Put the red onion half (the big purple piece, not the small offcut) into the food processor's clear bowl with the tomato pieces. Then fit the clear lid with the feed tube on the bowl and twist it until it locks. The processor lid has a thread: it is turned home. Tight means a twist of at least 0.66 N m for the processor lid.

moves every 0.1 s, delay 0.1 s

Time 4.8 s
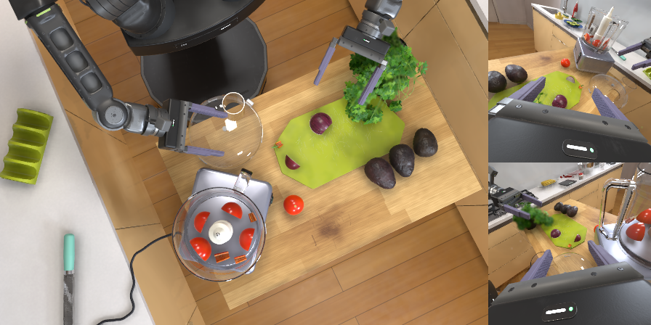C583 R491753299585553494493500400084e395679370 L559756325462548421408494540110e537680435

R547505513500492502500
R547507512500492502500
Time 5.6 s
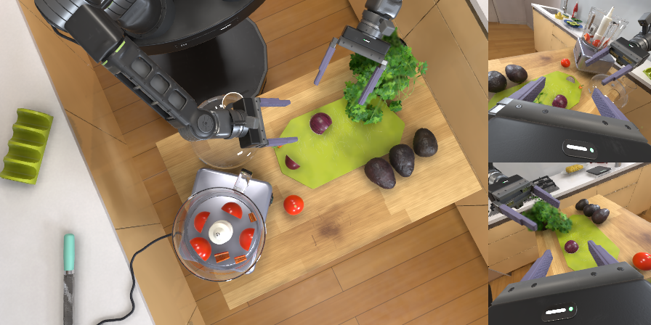C583 R533762309581557517520501402084e419685349 L559756325462548421408494540110e537680435

R533524507499494500500
R525524506499496500500
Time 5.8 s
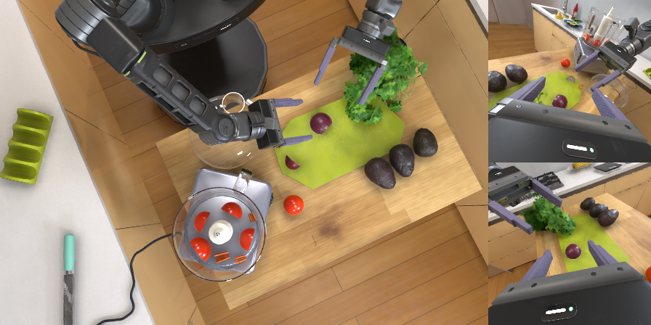C583 R542767311579557521526501403084e427689345 L559756325462548421408494540110e537680435

R517521504499498500500
R511517503
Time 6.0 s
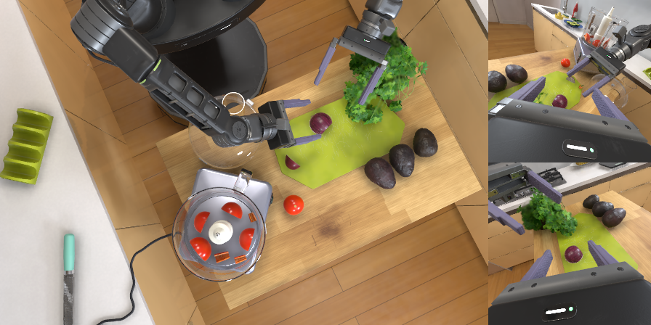C583 R547773312578558523528500404084e432693342 L559756325462548421408493540110e537680435

R505511502500500499500
R501504500
